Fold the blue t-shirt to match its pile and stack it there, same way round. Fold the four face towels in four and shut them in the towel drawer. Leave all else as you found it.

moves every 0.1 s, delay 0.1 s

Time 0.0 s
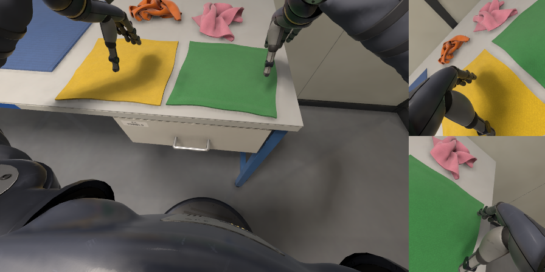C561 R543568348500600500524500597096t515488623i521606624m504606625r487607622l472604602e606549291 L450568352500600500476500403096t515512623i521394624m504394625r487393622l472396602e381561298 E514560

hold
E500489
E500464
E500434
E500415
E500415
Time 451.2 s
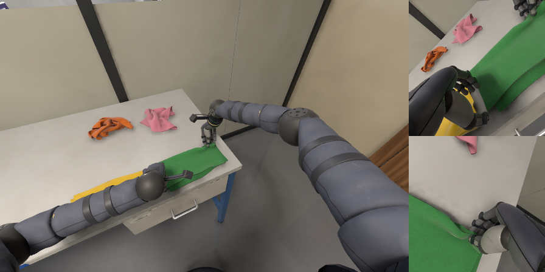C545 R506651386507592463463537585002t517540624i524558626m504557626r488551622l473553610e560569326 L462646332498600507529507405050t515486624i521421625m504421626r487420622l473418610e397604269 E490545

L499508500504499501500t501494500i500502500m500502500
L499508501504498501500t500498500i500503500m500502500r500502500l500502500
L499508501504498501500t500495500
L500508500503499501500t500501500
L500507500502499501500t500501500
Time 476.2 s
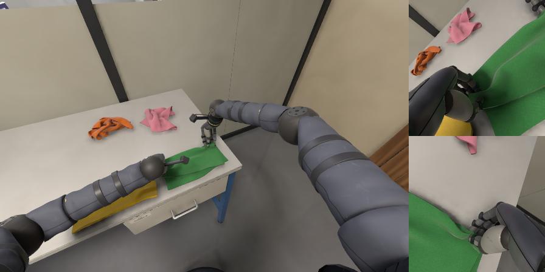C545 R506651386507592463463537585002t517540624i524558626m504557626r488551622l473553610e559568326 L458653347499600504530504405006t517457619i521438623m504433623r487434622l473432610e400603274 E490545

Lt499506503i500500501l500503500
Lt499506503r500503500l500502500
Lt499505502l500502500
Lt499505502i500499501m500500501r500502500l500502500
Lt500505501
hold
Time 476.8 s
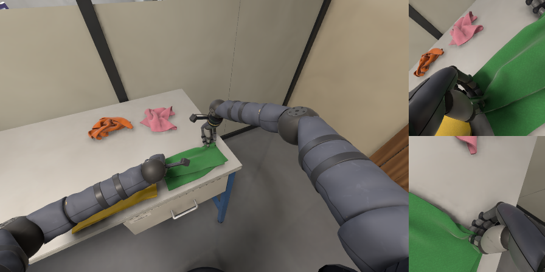C545 R506651386507592463463537585002t517540624i524558626m504557626r488551622l473553610e559568326 L458653348498600507531507405012t515464623i521439625m504434625r487440622l472438610e400604273 E490545

L500502498t500507501i500496500m500499500r500497500l500497500
L501502497500499500500t500509502i500494501m500498500r500493500l500493500
L501502497499499500500t499515502i500488501m500493500r500491500l500488500
L501502497499499500500t499511502i500492501m500497500r500493500l500493500
L502502497499498500500t499518501i500487500m500492500r500490500l500491500
L502502496t500513501i501493500m500497500r500496500l500497500
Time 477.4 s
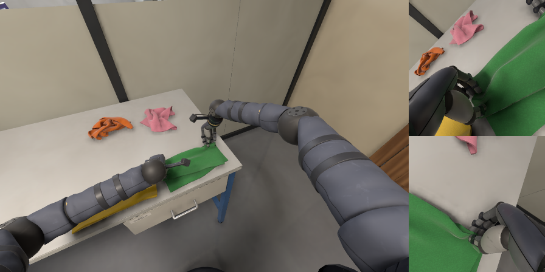C545 R506651386507592463463537585002t517540624i524558626m504557626r488551622l473553610e559568326 L458652347498600507532507405027t515471624i521431625m504429625r487431622l472427610e400604273 E490545

L502503496499499500500t500520500i501487500m501491500r500492500l500493499
L501503496499499500500i500492500m501495500r500497500l500497499
L501503496499499500500t500519500i500488500m500493500r500493500l500493500
L501503496499499500500t500516499m500495500r500495500
L502503496499499500500t499515499i500492499m500494500r500494500l500495500
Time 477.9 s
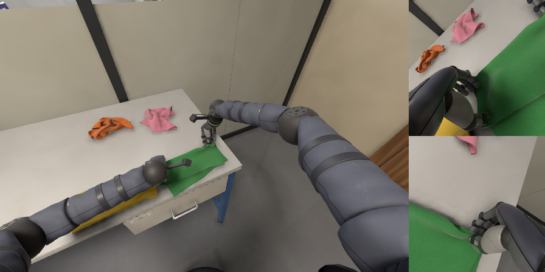C545 R506651386507592463463537585002t517540624i524558626m504557626r488551622l473553610e559568326 L459652345498600506534506406054t516488624i521417625m504420625r487422622l472419609e401605273 E490545

L502503496t499513499i500493499m500494500r500494500l500495500
Rm501490495 L501503497500499500500i499495499
L501503497i499498500m500499500r501500500l500501500
L501503496t499496501i500504501m500498500r500497500l500498499
L501503496499499500500t499498501i500505501m500501500r500501500l500500499
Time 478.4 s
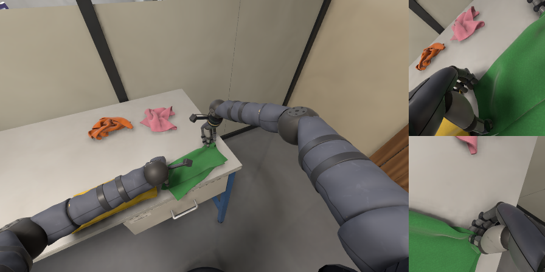C545 R505651386507592463463537585002t517540624i524558626m504557626r488551622l473553610e559568326 L460652344499600505536505407075t516500624i521407624m504413625r487414622l472412610e402605273 E490545

L500503496t499498501i500503501m500499500r500499500l500498500
L500503497t499502500i500498500m500496500r500496500l501498500
L501503497i500496500m500494500r500493500l500495499
L501503497500499501500t499504499l500496498
Lt498506499m500496500
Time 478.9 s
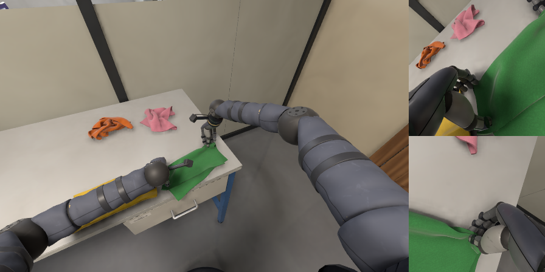C545 R506651386507592463463537585002t517540624i524558626m504557626r488551622l473553610e559568326 L461652343499600504537504407071t516495625i521409625m504410625r487409622l472409608e402606273 E490545

Lm500498500
Lt498507500
Lm500501500
Lt498506500
Lt497506499
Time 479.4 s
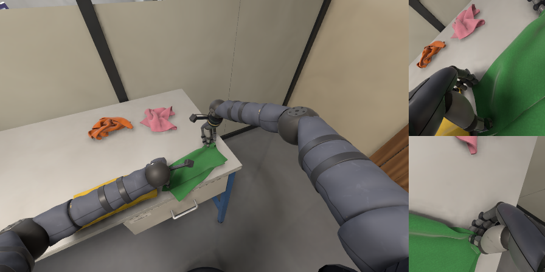C545 R506651386507592463463537585002t517540624i524558626m504557626r488551622l473553610e559568326 L461652342499600504538504408076t516498625i521407625m504407625r487407622l473409609e403606273 E490545

hold
Lt498503499
Rt501525488i496484493m500492496r500501500l500501500 L500502498t498501500
R500500501501500501500t499511496i497492497m500496498r500504500l500504500 L500500498t498500500i500501500r500502500l499498499
R499499501502500501500t498495500i497502499m500503500r500507499l499510500 L500499498501501500500t498500500m500501500r500501500l499497499
R500499501i498499499m500500499r500506500l500505500 L500498499t498500500
R500499501502500500500t498488500i498507499m500508499r500511500l501507500 L500498499501501501500t499496500i500503500m500502500r500505500l500502500
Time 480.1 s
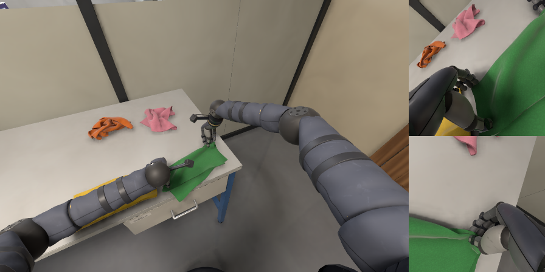C545 R505651386506593464463536586005t516539624i522559626m504559626r488555621l472557610e560568326 L461652342499600504538505407076t516498625i521408625m504408625r487408622l473410609e402606272 E490545

R499500501502500501500t499494500i499503500m500503500r500504500l500503500 L499497499t500499500i500501500m500501500r500501500l500499500
R498500501502499501500t499489500i500509500m500509500r500509500l500510500 L500497499l500499500
Rt500497500i500503500m500502500r500504500l500505500 L500496500501500500500m500501500l499496499
R499499501502500501500t500493500i500508500m500508500r500510500l500509500 L501496500501501500500
Rl500506500 L500497499
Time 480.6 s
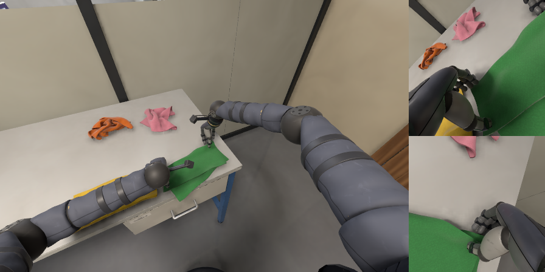C545 R505651387506594467462533586026t515526624i521567625m504567625r488566621l473568610e561567326 L461650342498600506537506407073t515497625i521409625m504409625r487409622l472409608e402606272 E490545

Rr500505500 L500498499
L500499500501500500500
hold
hold
R500500500501500500500l500501500 L501497497501501501500t500499500i500501500r500501500e497496501
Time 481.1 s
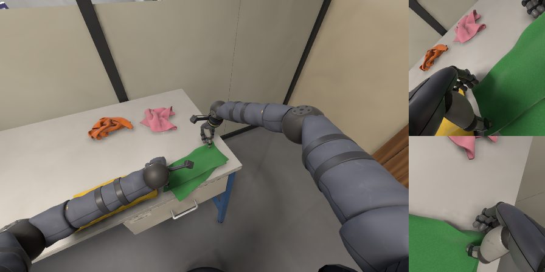C545 R505650387505595468462531587035t515522624i521572625m504572625r488573621l473574610e562567326 L461649341498600507536507407073t515497625i521409625m504410625r487409622l472408608e401605272 E490545

R499500501t500499500i500501500m500501500 L501494494503503501500t500496500i500503500m500501500r500502500l500501500
R499499502501500501500 L502491491505506502500t500498500m500502500
R498498503502500501500t500498500m500501500r500501500l500501500 L502490487507507502500t500494500i500504500m500502500r500503500l500502501
R498497503503500501500i500501500 L502489484509509502500t500498500m500503500
R498496502503500501500m500501500r500502500l500502500 L503488481510511503500t500493500i500504500r500504500l500501500
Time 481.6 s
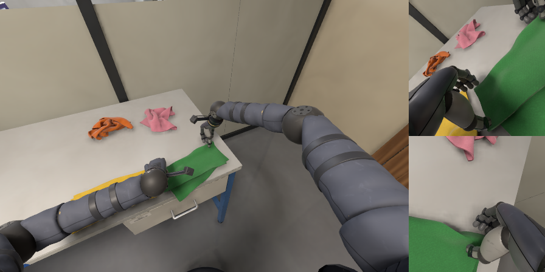C545 R504650388504595470461529588037t514521624i521573625m504573625r488573621l472575610e562567326 L461646338496599515529515405067t515494625i521413625m504411625r487411622l473412610e398604270 E490545

R500495501503500502500 L504491479510511503500t500498500i500502500m500503500l500501500
R500494501503500502500t501499500i500501500m500501500 L505495478511511502500t500495500i500503500r500503500l500503500
R501493500503500502500 L506499476511511501500t500489499i500507500m500504500e486499481
R502491499503499502500t500499500i500501500m500501500r500501500 L506502474511511500500t499500500i500501500m500501500r500502500l500502500e487500479
R503488499503499503500 L507503473511510500500t500497500i500503500m500503500e488502477
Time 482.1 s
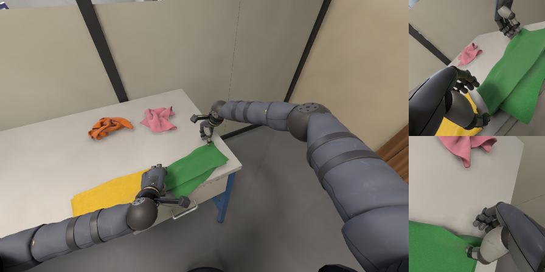C545 R504647389501597476460523589040t515519624i521574625m504574625r488575621l472577610e565565326 L464642327497594535508535407054t515486624i521418625m504415625r488416622l473415610e390604261 E490545

R504485498503499503500t500499500i500501500m500501500l500501499 L507504472512510500500t500504500i500499500m500503500r500502500l500502500e489502476
R505484497503499504500 L507504472512511499500r500502500
R506483497503499505500t500499500i500501500m500501500r500501500l500502500 L507504474511511499500t500501500i500501500m500503500r500503500l500502500
R507481497503498506500t500499500 L506505479512510498500
R508480496503498507500e524490494 L504506485512510498500i501500500m499500500r500502500l500502500
